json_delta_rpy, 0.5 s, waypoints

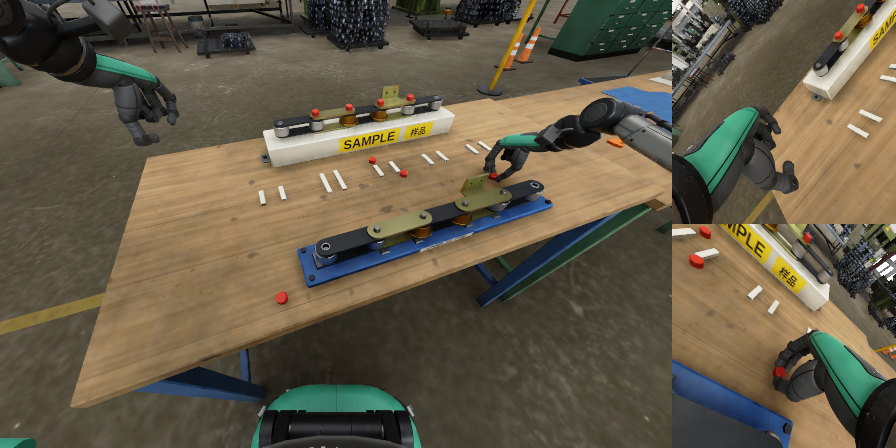R 648 -425 15, 0 0 -100, 94 35 1, 12, tips 15 32 124, 24 60 125, 6 59 125, -10 41 59, -21 40 54. L 545 308 182, 0 0 -100, -100 1 0, 30, tips 16 -16 107, 16 -77 107, 6 -44 74, -10 -40 66, -22 -39 60. Base. Head 0 40. Camera 161 0 391, 64 0 -77, 0 -100 0

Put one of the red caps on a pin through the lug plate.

{"right": {"position": {"x": -20.1, "y": 10.8, "z": 46.4}, "grip": 0.00, "thumb": {"thumb_x": 0.2, "thumb_y": 9.9, "thumb_z": -3.0}, "index": {"index_x": -1.0, "index_y": -5.9, "index_z": -1.9}, "middle": {"middle_x": -0.2, "middle_y": -5.5, "middle_z": -2.2}, "ring": {"ring_x": -1.0, "ring_y": 1.6, "ring_z": -2.8}, "little": {"little_x": -0.2, "little_y": 1.5, "little_z": -2.0}}, "left": {"position": {"x": 0.2, "y": 0.1, "z": -0.1}, "thumb": {"thumb_x": 0.5, "thumb_y": 0.9, "thumb_z": 0.2}, "index": {"index_x": 0.1, "index_y": -0.7, "index_z": 0.1}, "middle": {"middle_x": 0.0, "middle_y": 0.0, "middle_z": 0.1}, "ring": {"ring_x": -0.1, "ring_y": 0.0, "ring_z": -0.1}, "little": {"little_x": 0.3, "little_y": 0.0, "little_z": 0.0}}, "base": {"forward": 0.1, "left": -0.1, "turn_left": 0.0}}
